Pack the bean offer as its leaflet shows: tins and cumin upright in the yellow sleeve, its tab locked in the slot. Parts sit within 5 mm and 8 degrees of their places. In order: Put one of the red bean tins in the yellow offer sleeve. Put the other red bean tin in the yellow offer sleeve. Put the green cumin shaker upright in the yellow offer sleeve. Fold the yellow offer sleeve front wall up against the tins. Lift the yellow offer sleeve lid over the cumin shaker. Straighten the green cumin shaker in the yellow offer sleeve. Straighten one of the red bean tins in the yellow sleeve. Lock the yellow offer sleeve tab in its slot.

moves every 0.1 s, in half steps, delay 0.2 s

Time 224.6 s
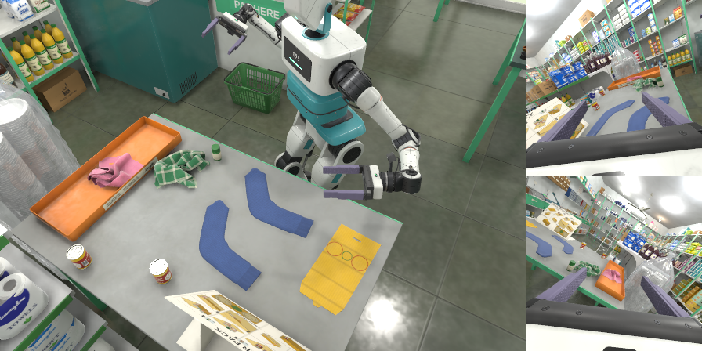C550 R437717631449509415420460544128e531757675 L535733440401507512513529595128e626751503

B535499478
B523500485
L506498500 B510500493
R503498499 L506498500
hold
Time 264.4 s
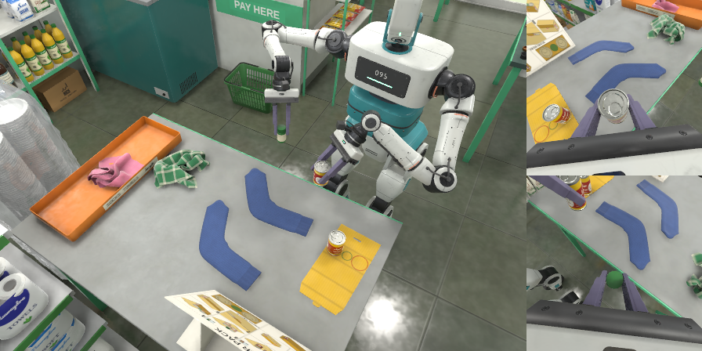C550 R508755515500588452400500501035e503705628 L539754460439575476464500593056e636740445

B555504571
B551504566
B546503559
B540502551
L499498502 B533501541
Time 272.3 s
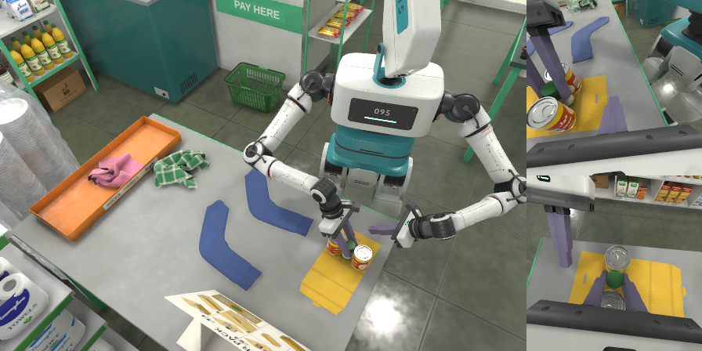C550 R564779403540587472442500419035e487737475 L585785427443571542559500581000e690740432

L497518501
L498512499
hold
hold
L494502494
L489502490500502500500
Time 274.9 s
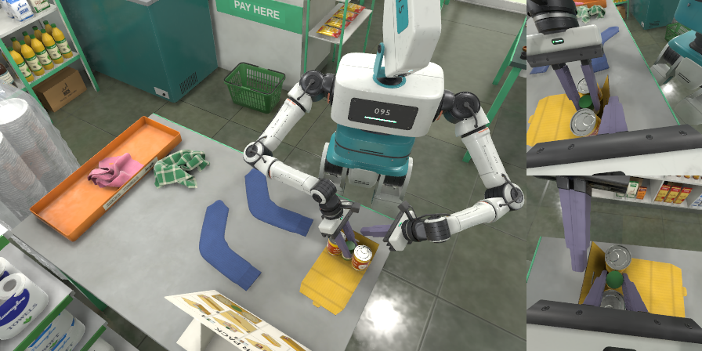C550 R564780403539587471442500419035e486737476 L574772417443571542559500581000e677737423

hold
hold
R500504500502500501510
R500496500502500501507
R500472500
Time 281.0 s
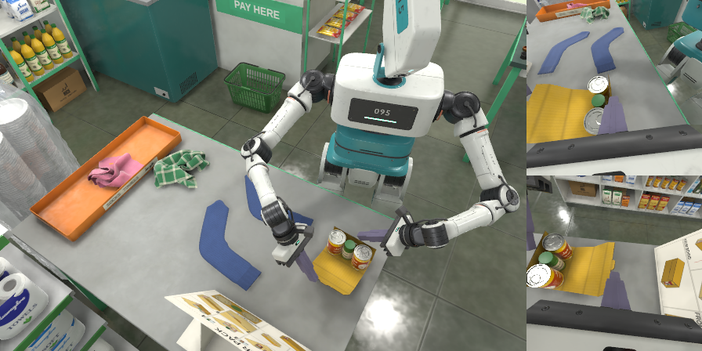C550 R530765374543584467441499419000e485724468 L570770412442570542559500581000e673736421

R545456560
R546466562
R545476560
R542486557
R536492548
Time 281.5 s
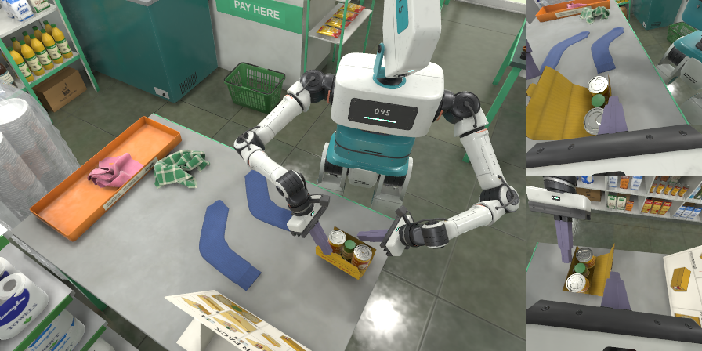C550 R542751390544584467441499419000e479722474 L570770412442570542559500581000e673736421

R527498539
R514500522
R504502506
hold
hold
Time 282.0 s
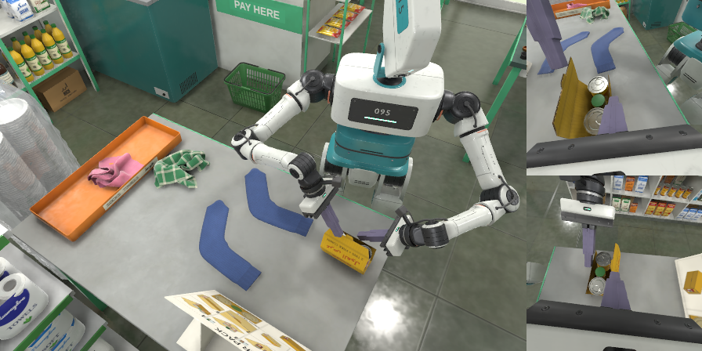C550 R550749401544584467441499419000e477723477 L570770412442570542559500581000e673736421

L517490489
L534478474502500501518
L550482452507500511500
L559500438513500517540
L556518435518500521540
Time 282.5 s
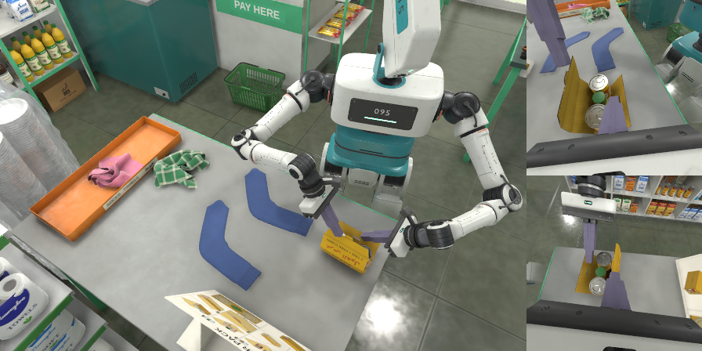C550 R550749401544584468442500419000e477723477 L574768409442570542559500581000e675734420

L543532443517500523540
L517558463516500522540
L495578484516500522540
L487572495511500517540
L489554501506500508533
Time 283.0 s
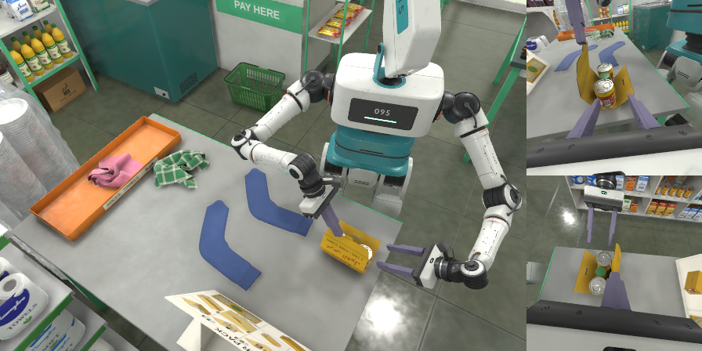C550 R550749401544584468442500419000e477723477 L586773395431552550559500581065e675738423

L495528502
hold
hold
L481502512
L461504527
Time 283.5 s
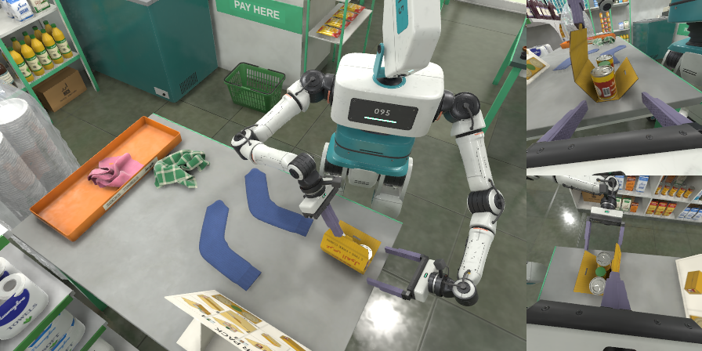C550 R550749401544584468442500419000e477723477 L584787394426540554559500581128e667743423

L455504533
L455502531500500500492
L464500524
L473498516502500501472
L482498504
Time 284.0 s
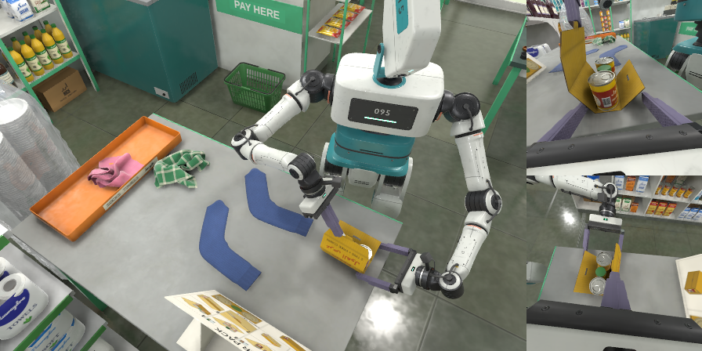C550 R550749401544584468442500419000e477723477 L575787400426541554559500581128e666746425

L486500493499502502477
L489500483
L490502486
hold
hold
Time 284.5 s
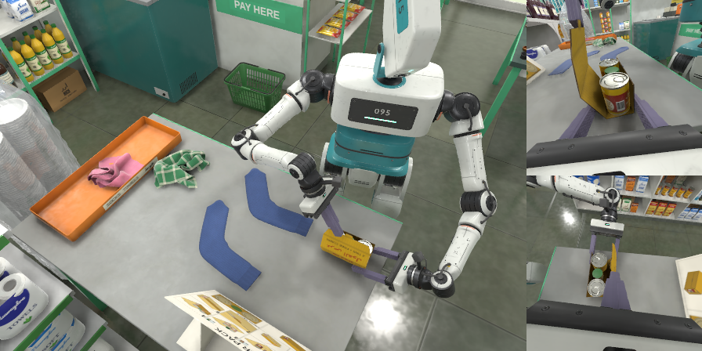C550 R550749401544584468442500419000e477723477 L570787401426540555560500580081e662745424

hold
L499500497500498500490
L499500497500498500490
L497500497498498499490
L497502497498500499490
L499504497500500500490
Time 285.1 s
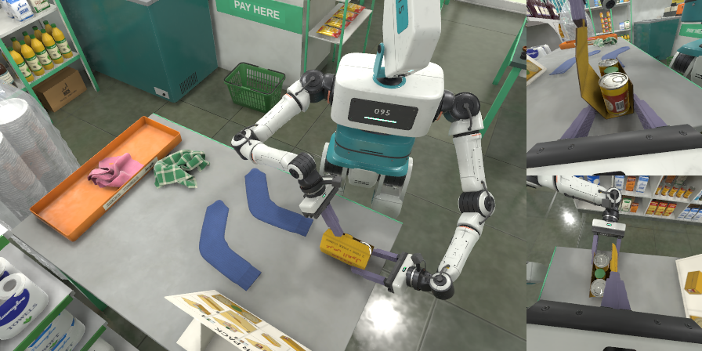C550 R550748401545584468442500419000e477723477 L569787400426540554559500581073e661745424

L499502497500500500490
L499500497500498500490
hold
hold
L499502497499500502490
L499502497499500502490
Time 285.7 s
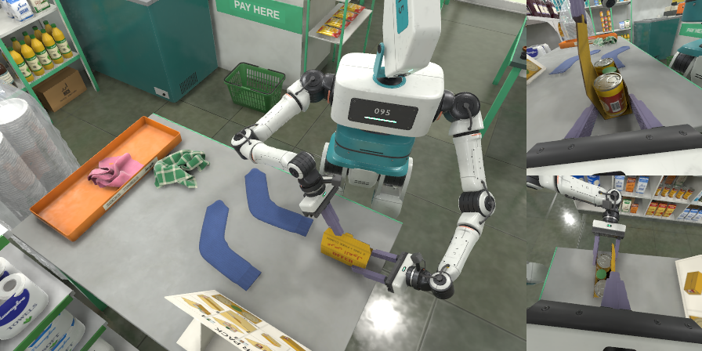C550 R550747402545583468442500419000e477723477 L569787400427541554559499581067e661745424

L499502497499500502490
hold
hold
hold
hold
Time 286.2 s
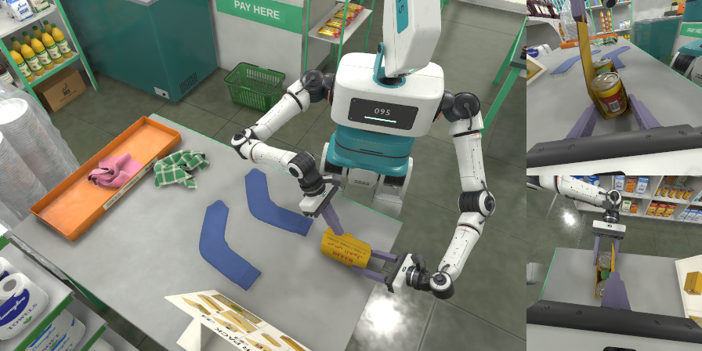C550 R550747402545583468442500419000e477723477 L569787400426541554559499581067e661745424

R499502496
R498494493
R496490486
R496490482 L499502497500500500490
R496494488 L500502500501500498490
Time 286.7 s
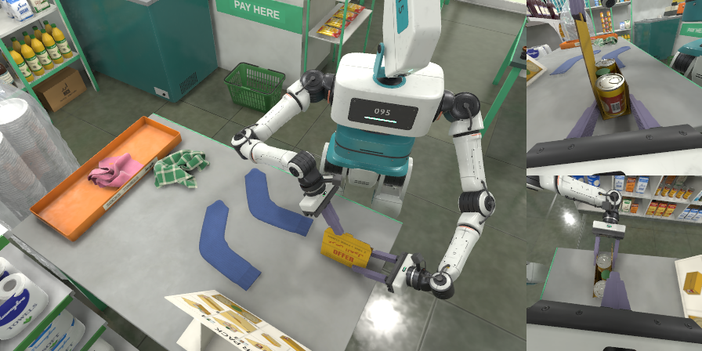C550 R550747401545584468442500419000e478722476 L569787400426540554559500581065e661745424

L500502500501500498490
hold
hold
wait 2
R499490496500494500500 L500502500501500498510
R501482496502486501529 L500502500501500498521
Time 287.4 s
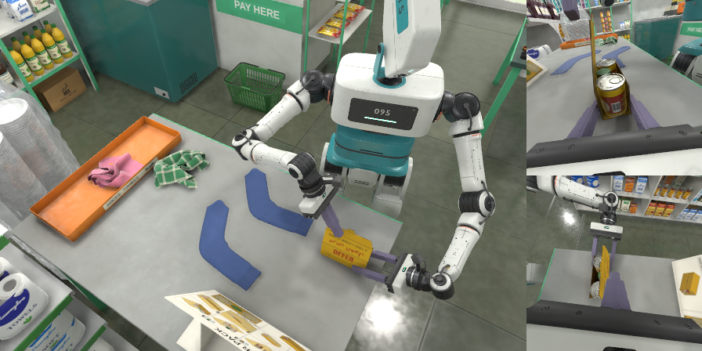C550 R550745399544584468442500419000e478721474 L569787399426540554559500581064e661745424

R516480508502486505500
R529484521506490508540 L498502499500498500535
R534488524505494510540 L498500495500488500500
R528496522506498508523 L496498492500480500514
R516500514 L494498494500486500500
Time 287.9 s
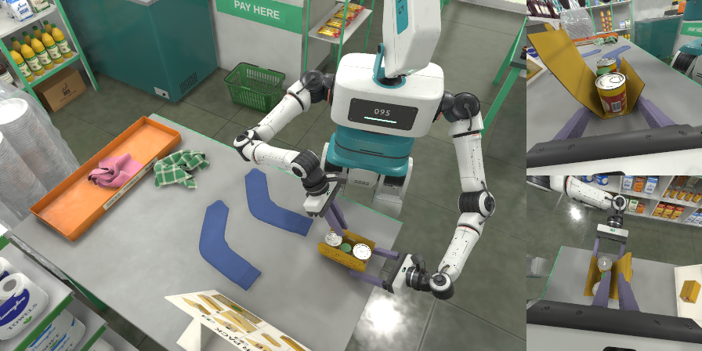C550 R553741400544586474450500414028e481718470 L569787399426541554559500581101e661745424

R505500504501500503500 L492498493500494500513
L488500492
L490500492
L491500495
L492500497
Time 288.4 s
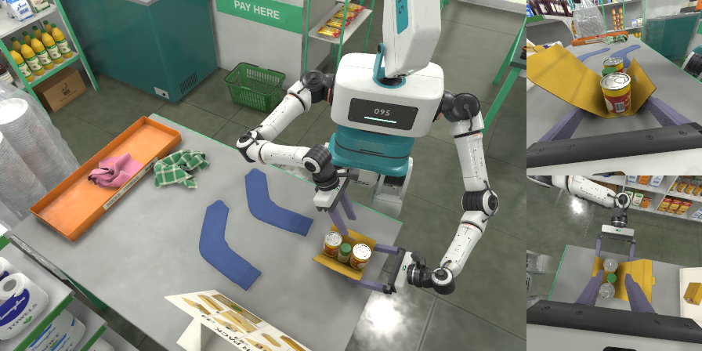C550 R557741404540589477450500413051e483716467 L567787397421541546550500587128e665747426

hold
L498500499
hold
hold
R503528499502500505500
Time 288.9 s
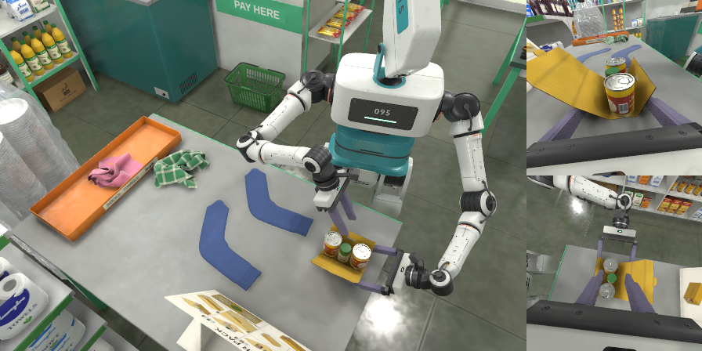C550 R557741404540588477450500413051e483716467 L566787397421541546550500587128e663747425

R505560498507500511497
R508584494510500514500
R508596494511500518500
R508596494509500518500
R506584496506500515500
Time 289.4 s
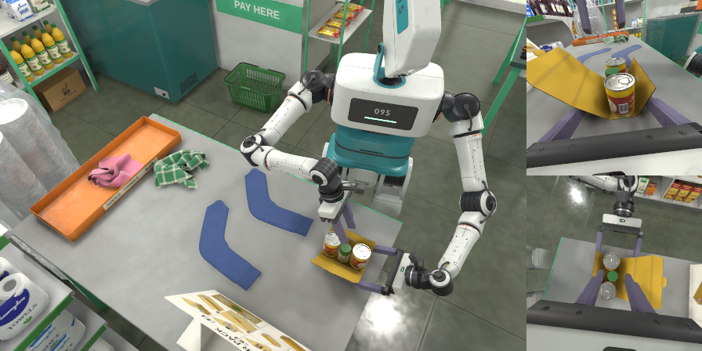C550 R558755403533593482450501413051e486719465 L566787397421541546550500587128e663746425

R503568499504500508500
R502556501
R500548500
R500540500
R500522500
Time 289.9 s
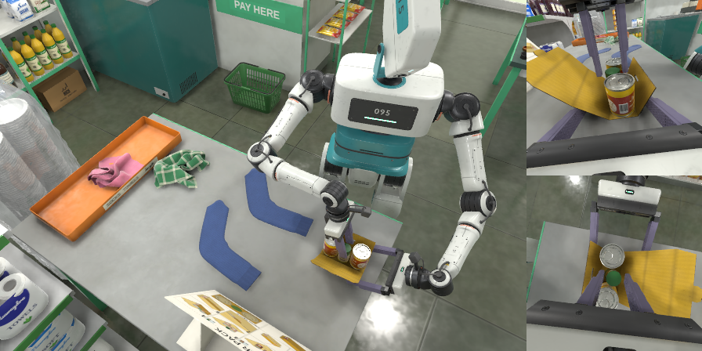C550 R559774402524596487451501413048e491725463 L566787396421541546550500587128e663746425

hold
R498500499
hold
R500500500500500500460
R500500500500500500460
R500500500500500500460
hold
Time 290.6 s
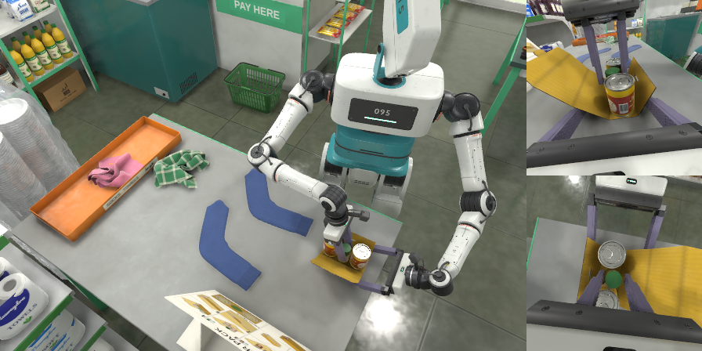C550 R559779402524596486450500413048e491728465 L566787397421541546550500587128e663747425

R500500500500500500465
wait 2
R502498501
R503496503
R506496506
R509498511
R508502509
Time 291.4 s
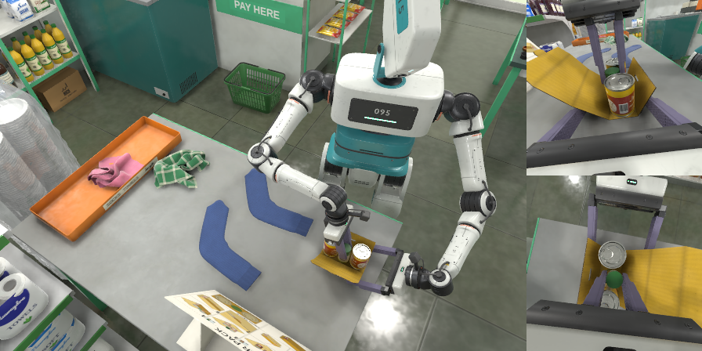C550 R560779402524596486450500413035e491728465 L566787397421541546550500587128e663747425

R502504505500500500534
R501504503
R500502500
hold
hold
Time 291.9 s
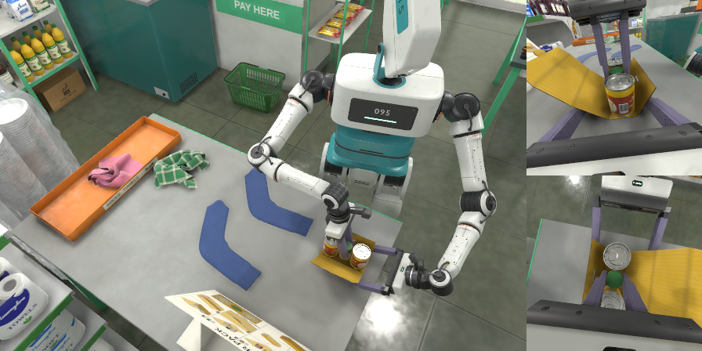C550 R561779404524596486450500413035e491728465 L566787397421541546550500587128e663747425

hold
R497500501
R487498508
R473496516
R465496522
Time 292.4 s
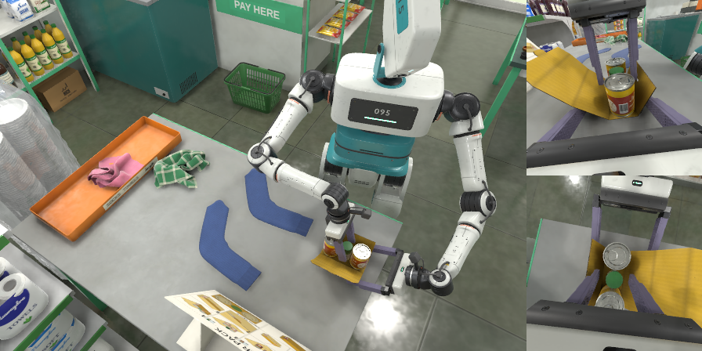C550 R561779404524596486450500413069e491728465 L566787397421541546550500587128e663747425

R462496525
R465496522
R473496516
R487498508
hold
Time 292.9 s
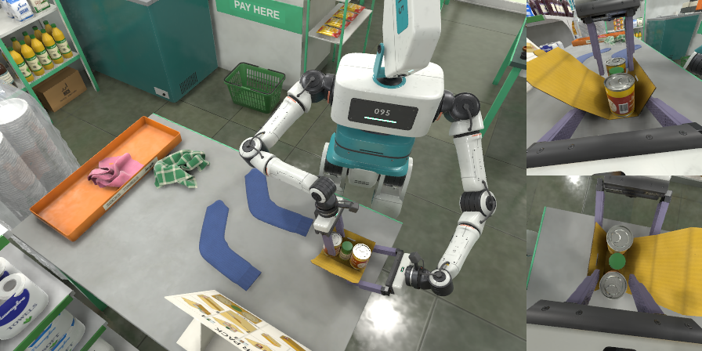C550 R552778410524596486450500413069e483727472 L566787396421541546550500587128e663747425

hold
R500500500502500501460
R500500500502500501460
R500500500499500502460
R498500499499500502460
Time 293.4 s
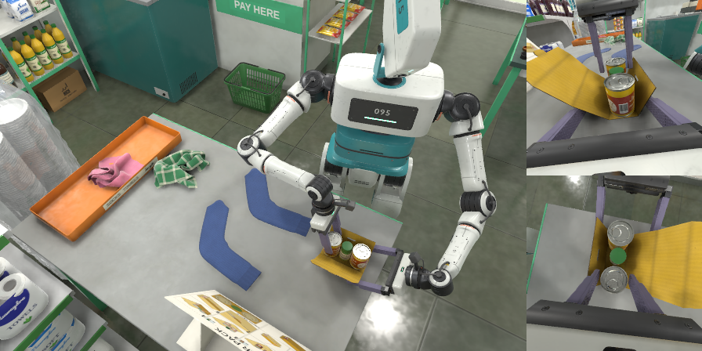C550 R550778411524596487450500413069e482727473 L566787396421541546550500587128e663747425

R498500499500500500490
R500500500500500500490
R500500500500500500490
R501498498
R503498499
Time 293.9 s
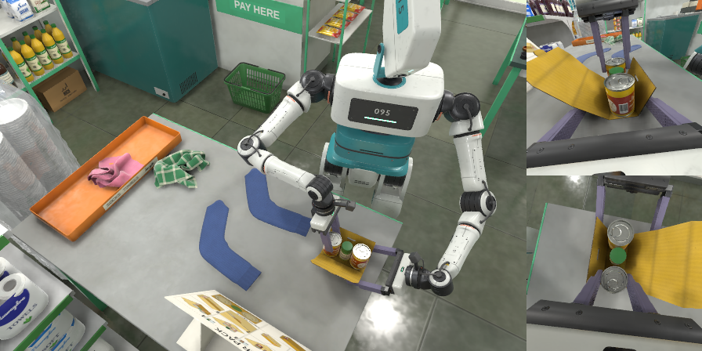C550 R550778411524596487450500413055e482727473 L566787397421541546550500587128e663747425

hold
R503498499
R503500499
R503502499498500499511
hold
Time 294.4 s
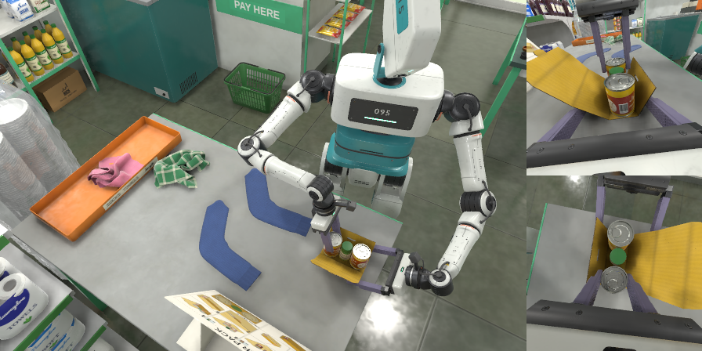C550 R550778410524596487451500413055e483727473 L566787397421541546550500587128e663747425

hold
R500502500
R499496502
R499478502
R499456497500500500488
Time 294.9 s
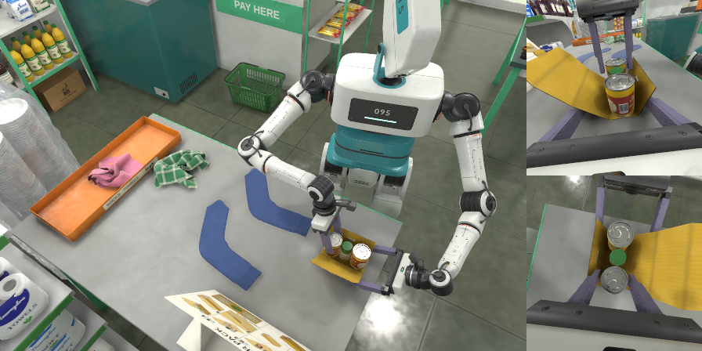C550 R551778410524596486451500413066e483727473 L566787397421541546550500587128e663747425

R499436491498500495500
R500422483495500490465
R496416473491500484500
R495416466488500479460
R495418466487500476479
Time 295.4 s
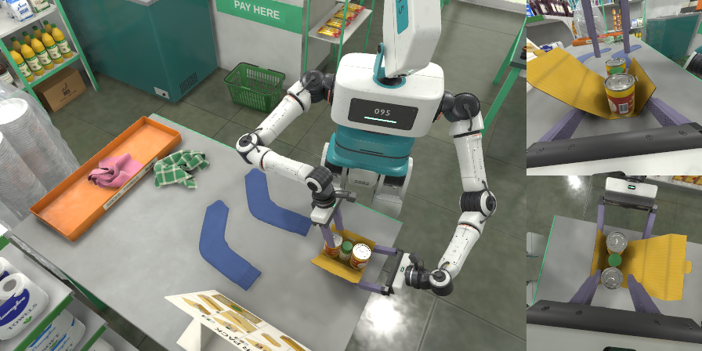C550 R551765409528595484451500413052e481722471 L566787396421541546550500587128e663747425

R497422467488500479489
R496438473491500484500
R498458482494500487500
R499478491
hold
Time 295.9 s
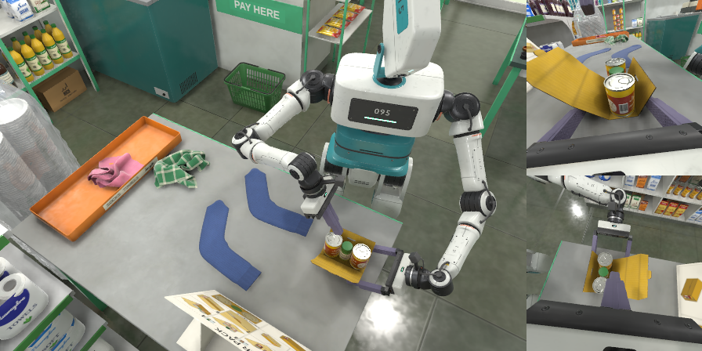C550 R549743400545586474451500413000e478717472 L566787396421541546550500587128e663747425

hold
hold
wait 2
R500502500
hold
hold
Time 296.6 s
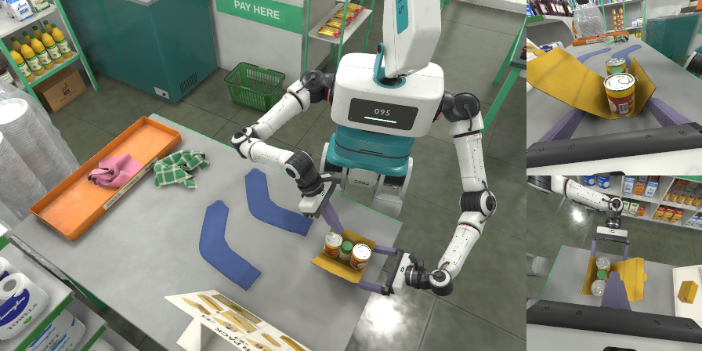C550 R549740399547584473451500413000e478717472 L566787396421541546550500587128e663747425

hold
L499500502500500500490
L501500503500500500490
L504500506500500500472
L506500508500500500462
L507502511
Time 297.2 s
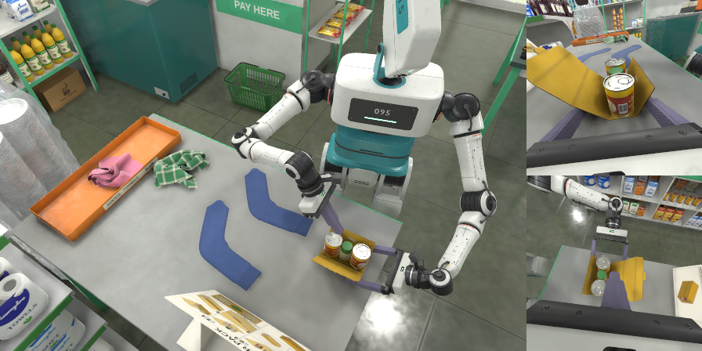C550 R549741399547584473451500413000e478717472 L566787397421541546550500587114e663747426

L506502513500500500490
L505502510
L504500506502500501497
L503500503
hold
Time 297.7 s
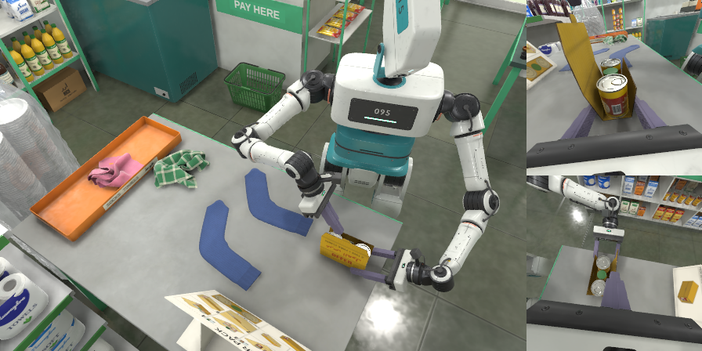C550 R549741399547584473451500413000e478717472 L568787400421541546550500587075e666748427

hold
L500500500500500500492
hold
L500500500500500500490
L500500500500500500490
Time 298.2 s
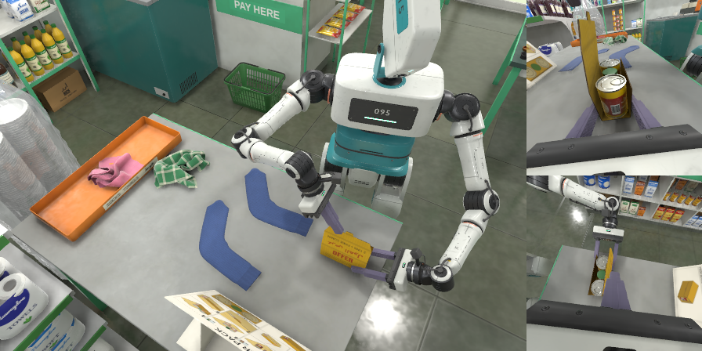C550 R549741399547584473451500413000e478717472 L568787400421540546550500587067e667748428

L500500500500500500490
L500500500500500500490
L500500500500500500490
hold
hold
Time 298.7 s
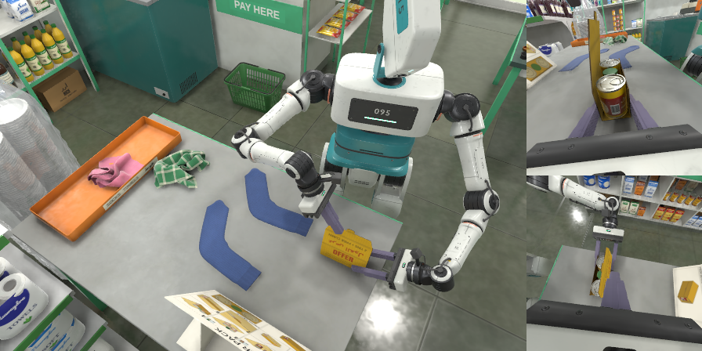C550 R549741399547584473451500413000e478717472 L568787400421540546550500587061e667748428

hold
R517512493
R536524487
R545526492e523520483
R545520505498500499500
